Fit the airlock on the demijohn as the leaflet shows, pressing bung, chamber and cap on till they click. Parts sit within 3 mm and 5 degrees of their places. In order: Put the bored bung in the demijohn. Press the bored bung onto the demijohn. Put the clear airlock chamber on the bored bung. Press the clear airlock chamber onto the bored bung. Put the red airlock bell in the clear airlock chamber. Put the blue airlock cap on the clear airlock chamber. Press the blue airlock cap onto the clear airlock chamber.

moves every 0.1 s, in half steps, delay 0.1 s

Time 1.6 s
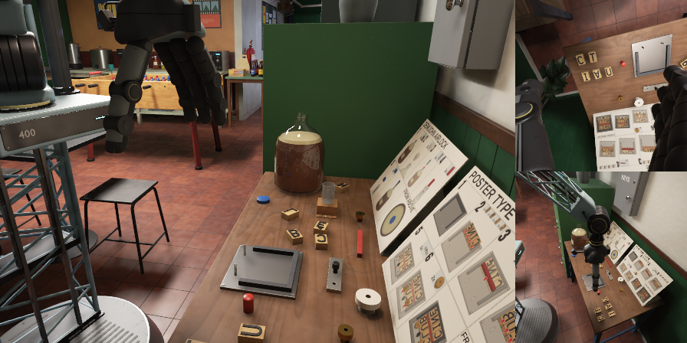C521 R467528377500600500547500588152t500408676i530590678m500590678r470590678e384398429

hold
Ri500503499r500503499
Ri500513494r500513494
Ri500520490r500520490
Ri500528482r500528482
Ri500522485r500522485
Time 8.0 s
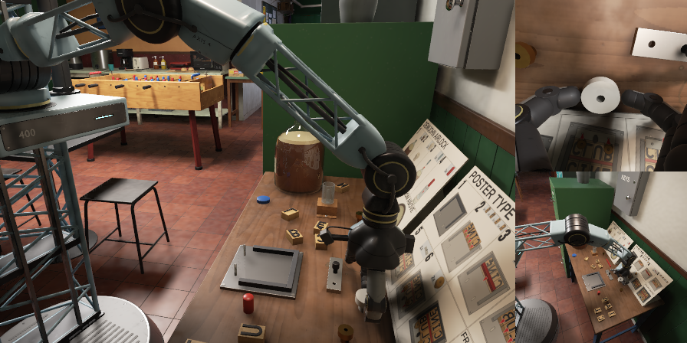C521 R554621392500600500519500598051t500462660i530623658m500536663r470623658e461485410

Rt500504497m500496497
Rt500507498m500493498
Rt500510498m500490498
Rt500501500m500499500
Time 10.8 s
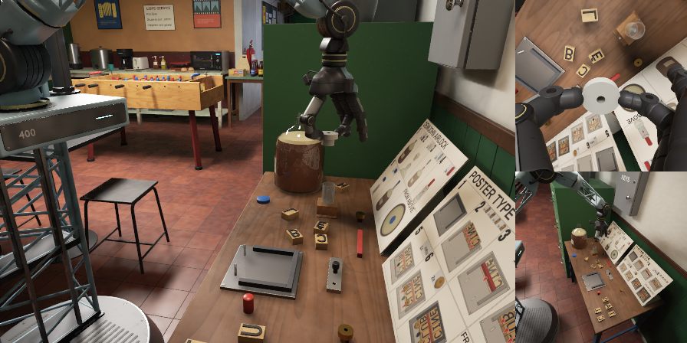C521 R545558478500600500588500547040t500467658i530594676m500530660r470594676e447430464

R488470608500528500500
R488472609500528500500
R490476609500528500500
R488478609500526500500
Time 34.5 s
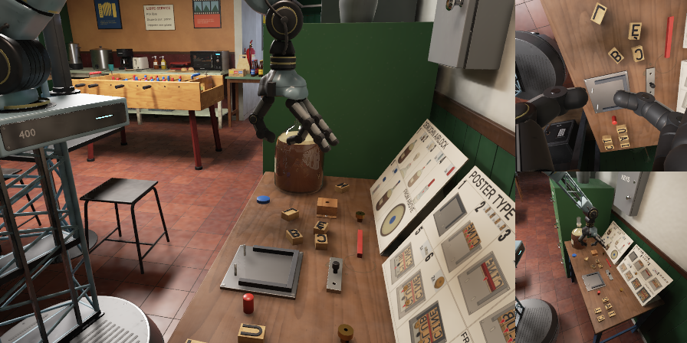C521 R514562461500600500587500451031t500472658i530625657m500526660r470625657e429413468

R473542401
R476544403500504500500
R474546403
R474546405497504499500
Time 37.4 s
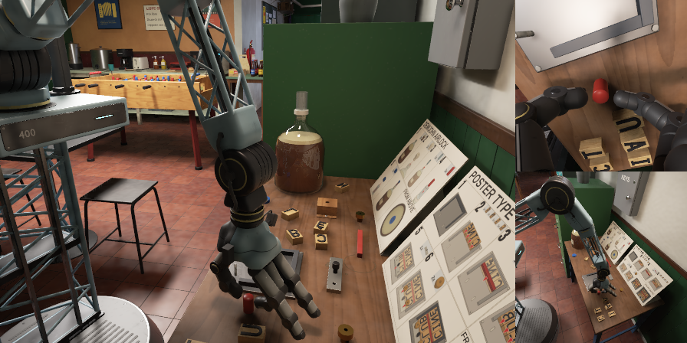C521 R495620391500600500583500444031t500472658i530625657m500526660r470625657e449449418

R500502500
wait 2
Rt500503500m500498500
Rt500507500m500495500
Rt500506500
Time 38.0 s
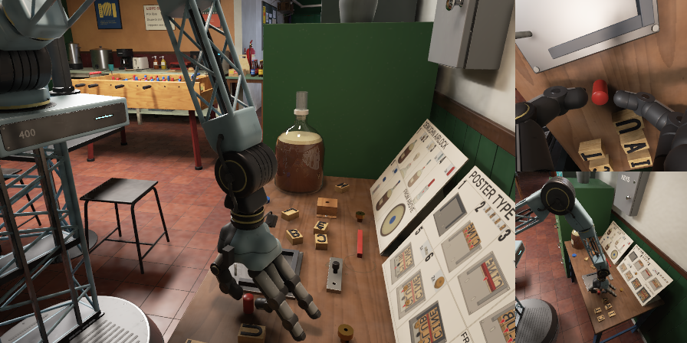C521 R495621391500600500583500444029t500473658i530625657m500525660r470625657e449449418

Rm500495500
Rt500503500m500495500
Rm500495500
Rt500498500m500499500
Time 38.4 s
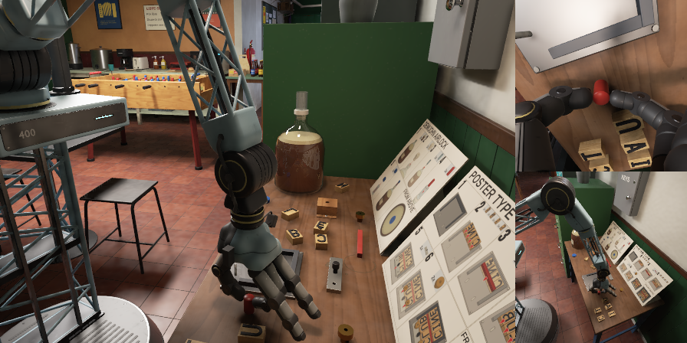C521 R495621391500600500583500444019t500478658i530625657m500520660r470625657e449449418

Rt500500498i500498501m500497498r500497503
R500496500i500495505r500493506
R500474500t500503498i500493506m500496498r500493506
R501446504t500503499i500492506r500492506
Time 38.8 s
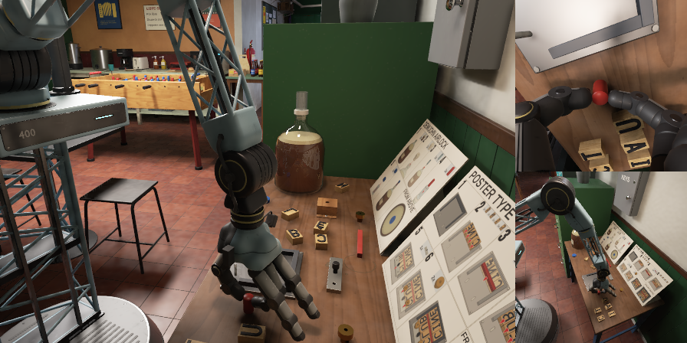C521 R495621391500600500583500444018t500477657i530622659m500518660r470622659e449449418

R504418513i500492506m500497499r500492506
R505402528501502502500i500493505r500492506
R511398540i500493505r500492505
R514402554501502502500i500494504
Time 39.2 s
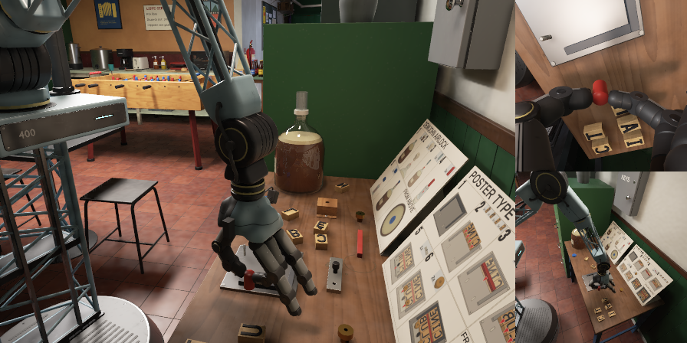C521 R496606394501600500583499444017t500478657i530613666m500518660r470613666e443438423

R517410564
R520416573500502500500i500497501r500498501
R520422580500504500500
R522428583i500498501
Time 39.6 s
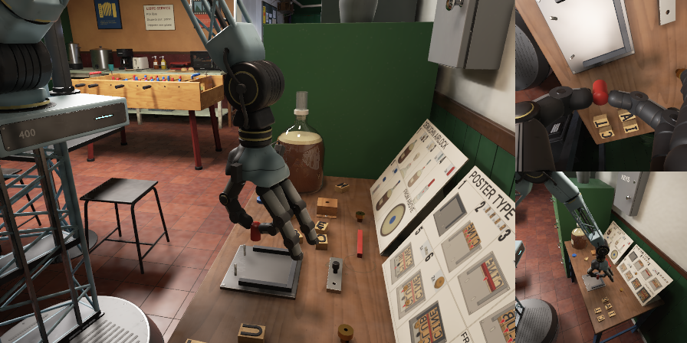C521 R499586407501600500582499443017t500478657i530607670m500518660r470607670e436424436

R525432587501502502500
R526436588501502502500
R525440593501504502500
R525442593
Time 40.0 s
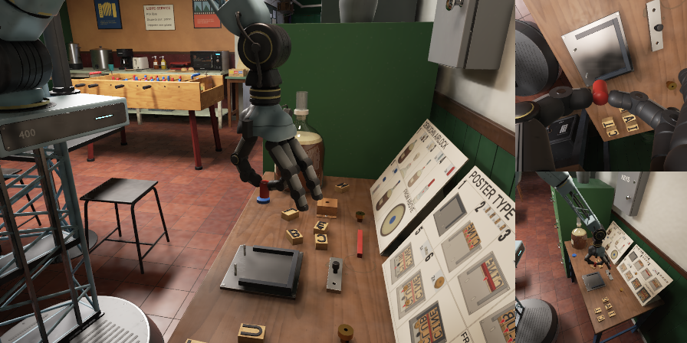C521 R504572425501600500580499441017t500478657i530605671m500518660r470606670e431416450

R526446595500502500500
R526448597500502500500
R527452599500504500500
R527454600501504502500
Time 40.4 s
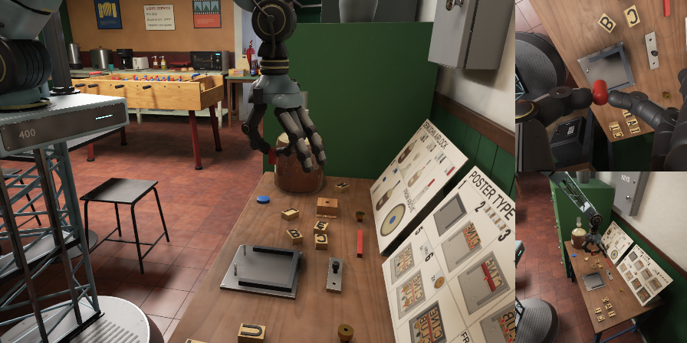C521 R509560445500600499579499439017t500478657i530605671m500518660r470606670e427411461

R527456600
R527458600500502500500
R528460602502504499500
R526462603502504499500
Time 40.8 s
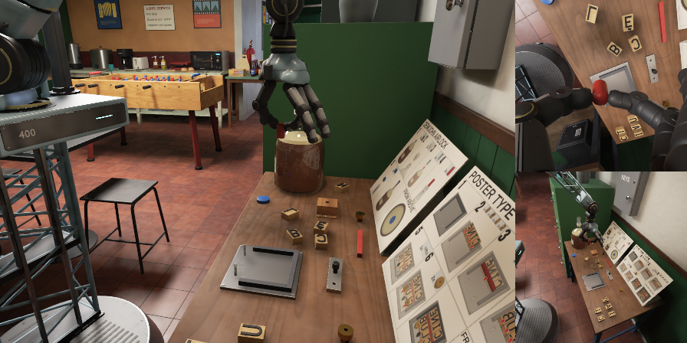C521 R515550466500600499578499437017t500478657i530605671m500518660r470606670e425410471

R528464602500504500500
R527466605
R527470607500502500500
R529472604502502499500
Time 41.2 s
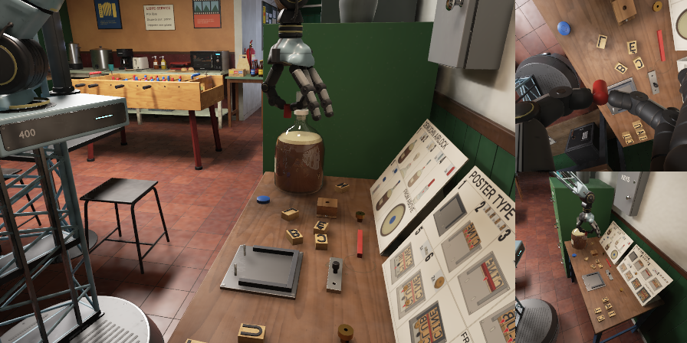C521 R521543488500600499576500435017t500478657i530605671m500518660r470606670e425410480

R529472604502504499500
R529474606
R527480607500502500500
R529482606500502500500e519528555
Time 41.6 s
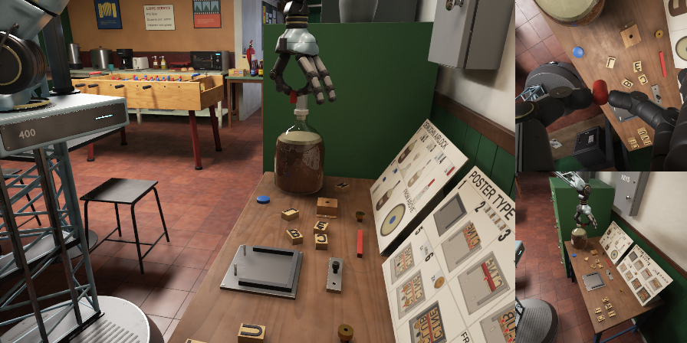C521 R527537510500600500574500433017t500478657i530605671m500518660r470606670e427414489

R529484606
R528486609500502500500
R527492605
R526496597502502499500
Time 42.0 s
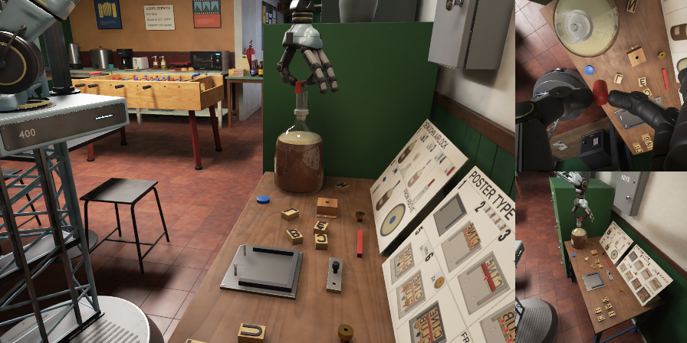C521 R533533533499600499573500432017t500478657i530605671m500518660r470606670e432420500

R520500578
R513502552
R506504525
hold
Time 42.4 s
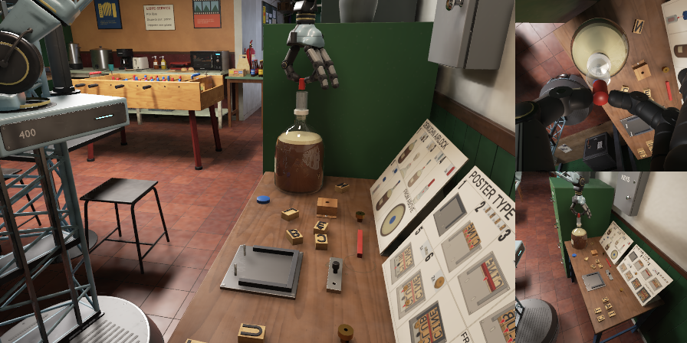C521 R538533549499600499573500431017t500478657i530605671m500518660r470606670e436428508

R500502500
hold
hold
R499504498500502500500
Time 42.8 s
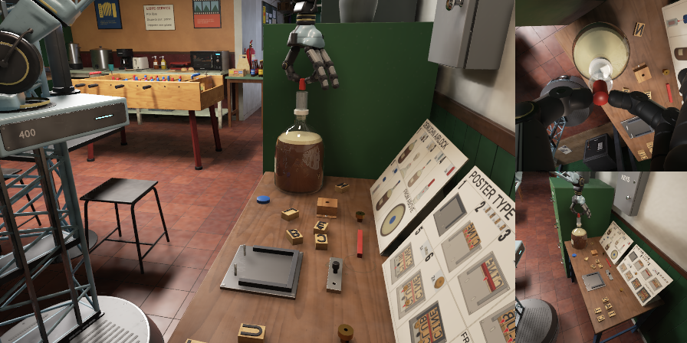C521 R538534550500600500573500431017t500478657i530605671m500518660r470606670e437428508

R499508496
R497514499
R497518499
R500520500t500501500m500496498r500499501
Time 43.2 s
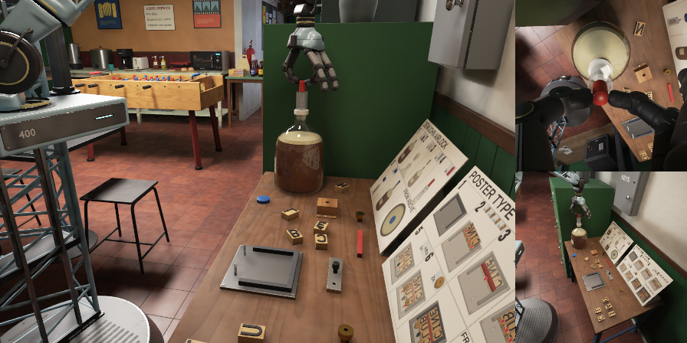C521 R538536550500600500572500431017t500478657i530605671m500518660r470606670e437429509

R500520500
R500516500
R497512499
R499506498
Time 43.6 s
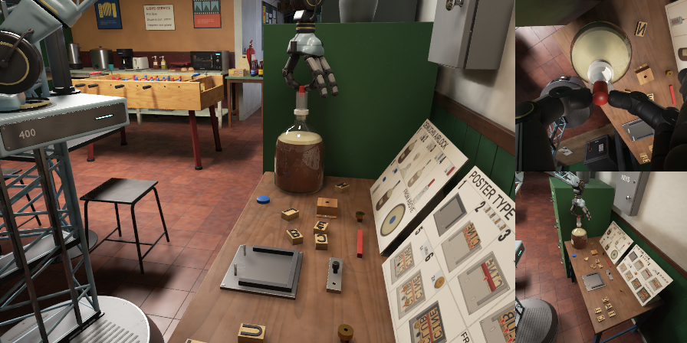C521 R538540550500600500572500431017t500477658i530605671m500518659r470605671e438430509

R499504498
R500502500
hold
hold
Rm500498499
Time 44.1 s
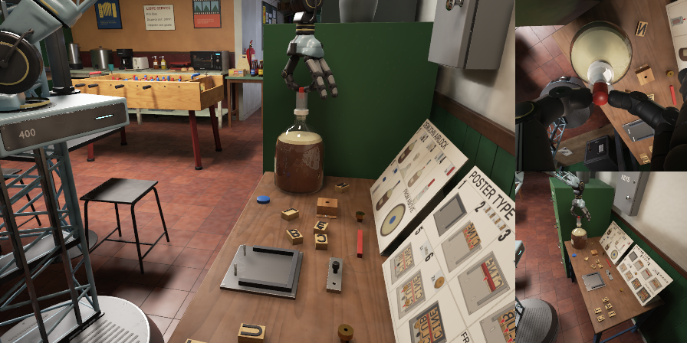C521 R538541550500600500572500431017t500477658i530605671m500518659r470605671e438430509

Rt500501500m500499500
Rt500499500m500501500
hold
Rt500498500m500501500
Rt500498500m500502500
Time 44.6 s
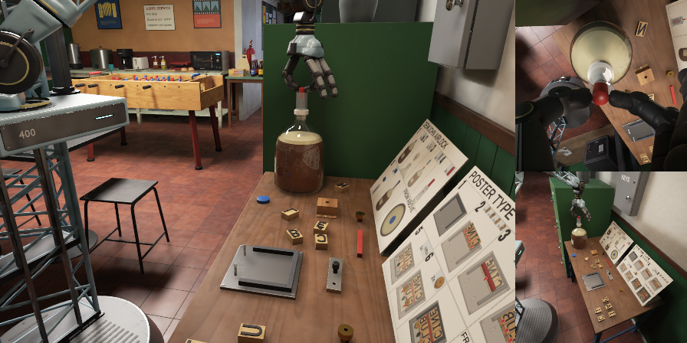C521 R538541550500600500572500431019t500476658i530605671m500519660r470605671e438430509

Rt500497500m500503500
Rt500497500
Rt500498500m500501500
hold
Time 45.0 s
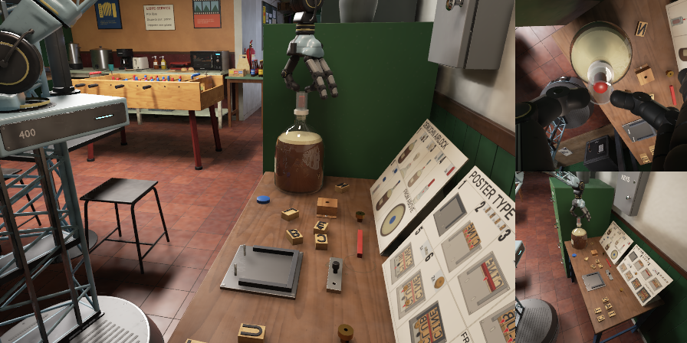C521 R538541550500600500572500431024t500474658i530605671m500522660r470605671e438430509

hold
Rt500501500
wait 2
R494480494499504498500t500497500i500504498m500504500r500503498
R484466482499508498500t500494500i500511493m500509500r500511493
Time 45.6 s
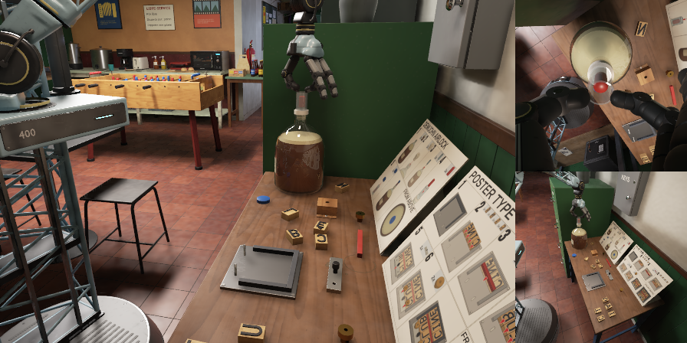C521 R538541550500600500572500431024t500474657i530605671m500522660r470605671e438430509

R462486462500514500500t500490501i500514490m500511500r500515490
R444528445501520502500t500491501i500513490m500510500r500514490
R440560440500526500500i500509493r500509493
R442570441500530500500i500506495r500505495
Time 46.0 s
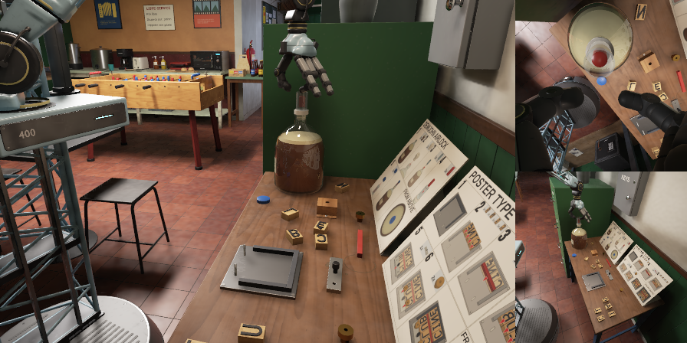C521 R529541542500600500563500422044t500466658i530620661m500533660r470620661e432423506

R446578446500532500500t500498500
R454584450500532500500r500503497
R456590456498534501500i500501499
R457592460498536501500
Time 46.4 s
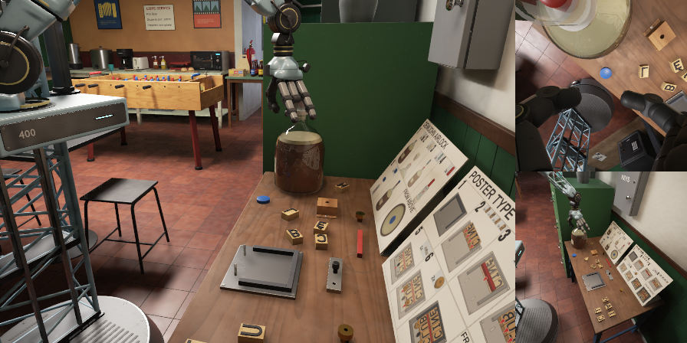C521 R517561530500600500541500409048t500463658i530624657m500535660r470621661e430420505

R462594462500536500500
R466596463500536500500r500505496
R470600468500534500500
R472602474500534500500r500503497
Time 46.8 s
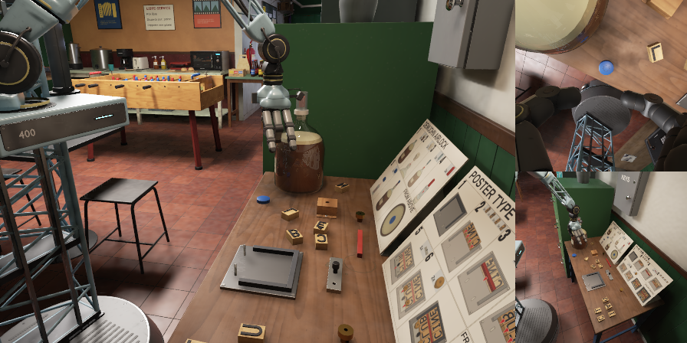C521 R510581523500600500515500401048t500463658i530624657m500535660r470624658e435426508

R477604476499532498500
R482604479499530498500
R487600485500526500500
R490594491500522500500
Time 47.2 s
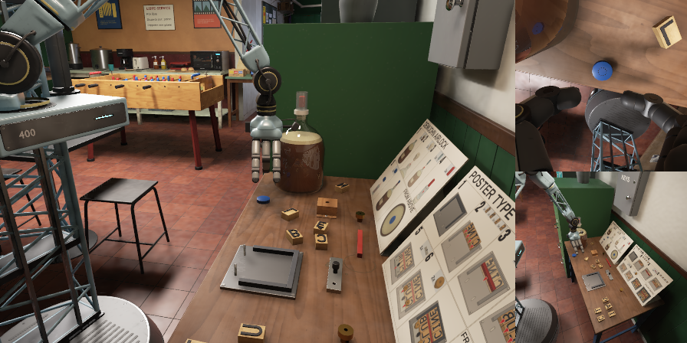C521 R506601519500600500496500400048t500463658i530624657m500535660r470625657e441434511

R494574496499516498500
R496552499499510498500
R498526501
R499510498
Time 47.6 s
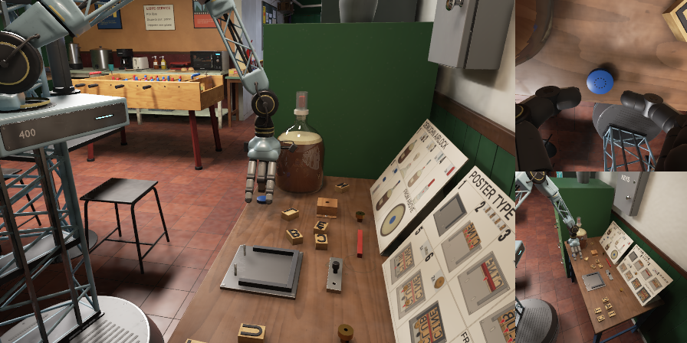C521 R505615518500600500485500401048t500463658i530624657m500535660r470625657e448445514

hold
R500500500
hold
hold
R498512501
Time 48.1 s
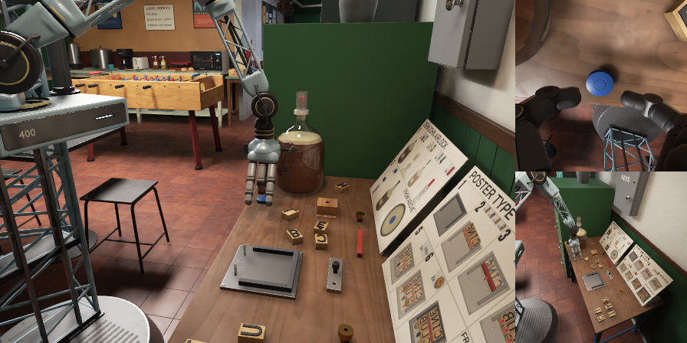C521 R505616518500600500485500401048t500463658i530624657m500535660r470625657e449446514

R496526501
R496536501
R497538499
R497534499
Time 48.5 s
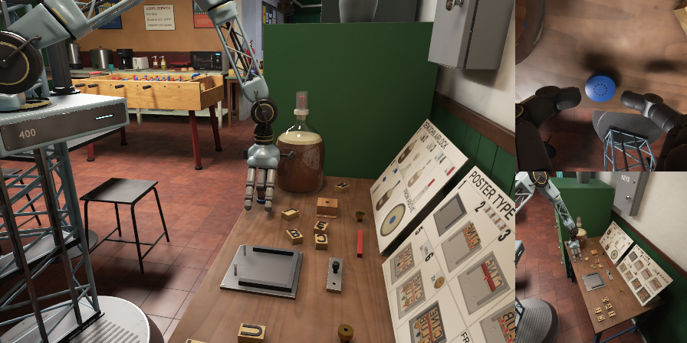C521 R505621518500600500485500401048t500463658i530625657m500535660r470625657e451449514

R497528499
R500516500
R500510500
hold
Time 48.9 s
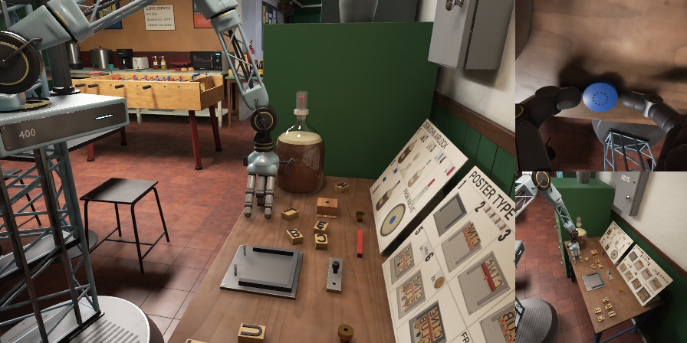C521 R505626518500600500485500401048t500463658i530625657m500535660r470625657e454453515

hold
Rt500501500m500498501
Rt500505500m500494501
Rt500508500m500491501
Rt500506501m500493501
Rt500502499i500498502m500496499r500498502
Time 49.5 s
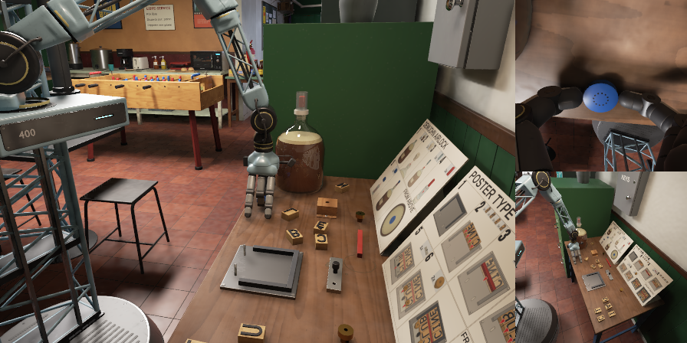C521 R505626518500600500485500401041t500466658i530625657m500531660r470625657e454453515

Rt500503498i500493506m500493497r500493506
R497500499t500505498m500490496
R497476499i500492506r500492506
R497448497t500506498i500492506m500490497r500492506
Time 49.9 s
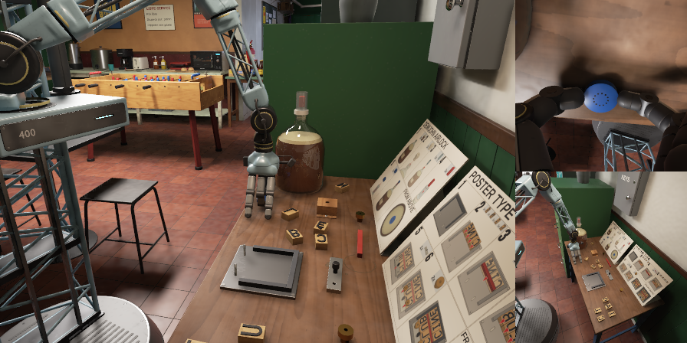C521 R505626518500600500485500401039t500467657i530620661m500530659r470620661e454453515

R494416496i500492506r500492506
R494398494i500492505r500492505
R496390495i500492505r500492505
R497388497i500492505r500492505
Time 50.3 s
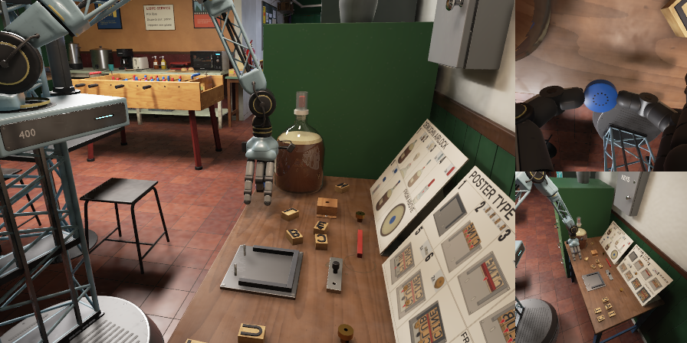C521 R504611517501600500485500401038t500468657i530611668m500529659r470611668e446441513

R501386502i500492505r500492505
R506386504501500502500i500492505r500492505
R511388509i500494503r500493504
R515390514
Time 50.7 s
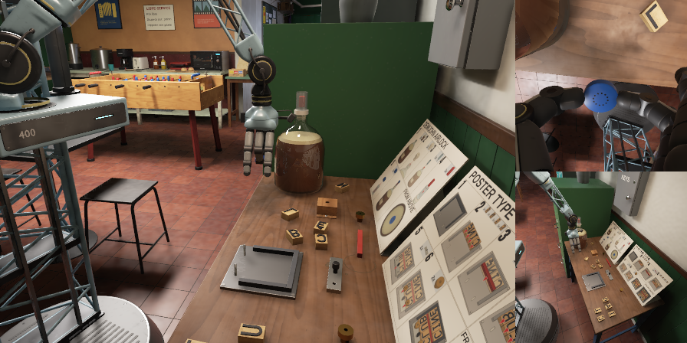C521 R504587517501600500485500401038t500468657i530601674m500529659r470601673e433426511

R520392523
R526394527i500497501
R536398532
R542404538
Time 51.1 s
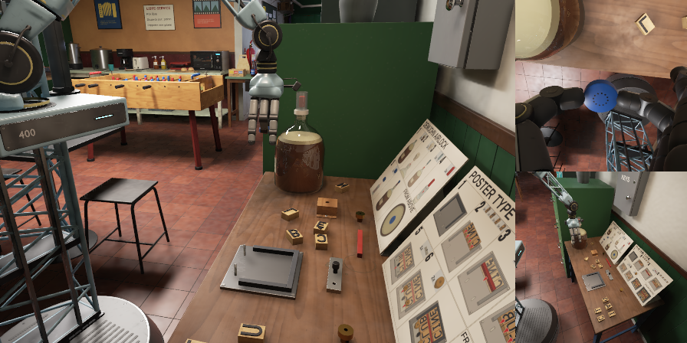C521 R508565521501600500485500401038t500468657i530597675m500529659r470597676e423417510

R548412549
R555420556
R563430561
R568442566
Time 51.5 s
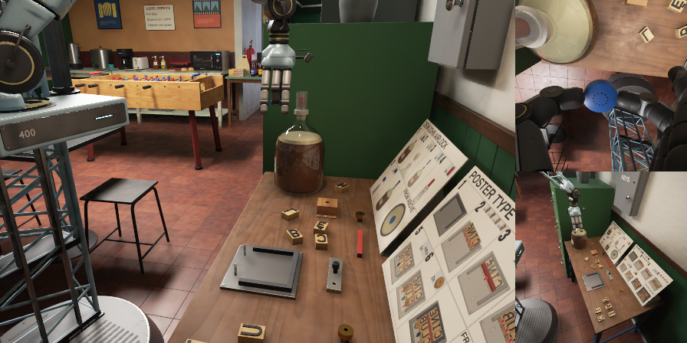C521 R518545531500600500485500401038t500468657i530595676m500529659r470597676e421416511

R572460571
R570476569
R556492555
R541502539
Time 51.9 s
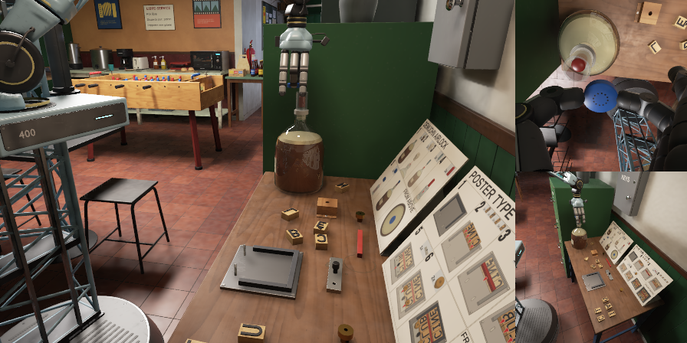C521 R533535546500600499485499401038t500468657i530595676m500529659r470597676e430427518

R521506518
R506506506
hold
hold
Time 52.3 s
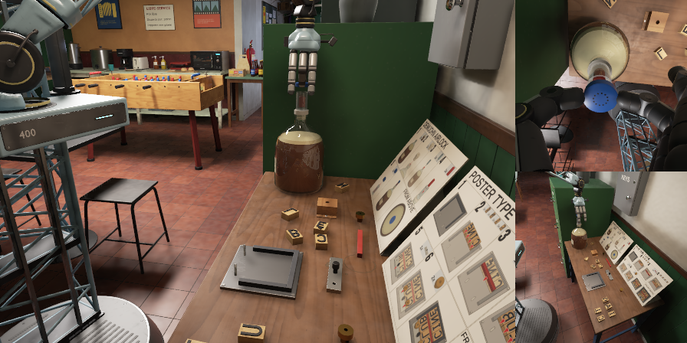C521 R537536550500600500485500401038t500468657i530595676m500529659r470597676e432430519

hold
R500502500
R502504499
R503508501
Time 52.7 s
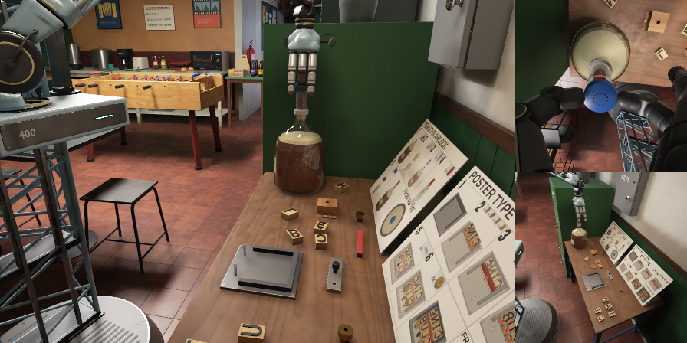C521 R537537550500600500485500401038t500468657i530595676m500529659r470597676e432430519

R503510501
R500510500
R499510498
R499512498
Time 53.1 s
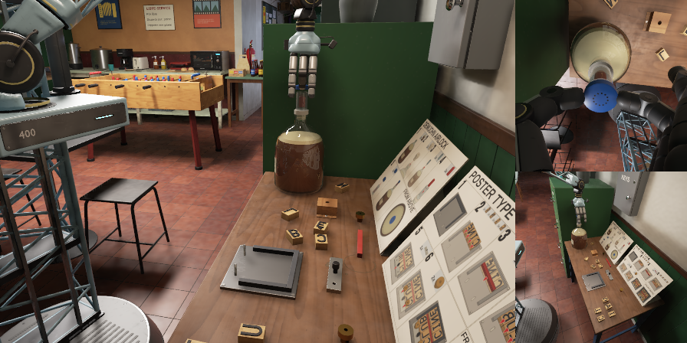C521 R538539550500600500485500401038t500468657i530595676m500529659r470597676e433431520

R500512500
R500512500
R497510499
R497510499
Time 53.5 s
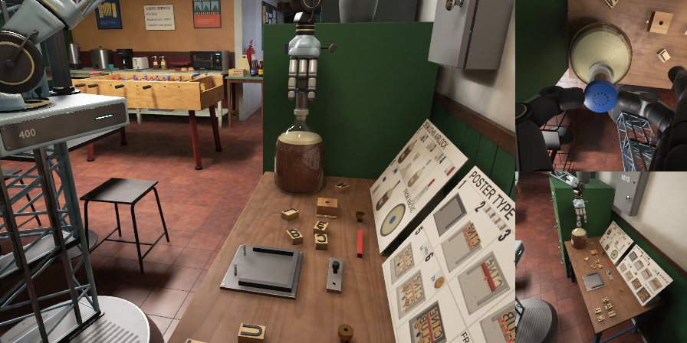C521 R538542550500600500485500401038t500468657i530595676m500529659r470597676e434432520

R500510500
R500510500
hold
R500498500
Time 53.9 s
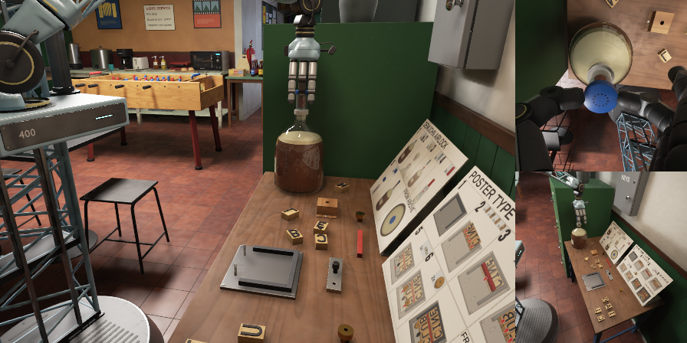C521 R538543550500600500485500401038t500468657i530595676m500529659r470597676e434432520

hold
R499500498
hold
hold
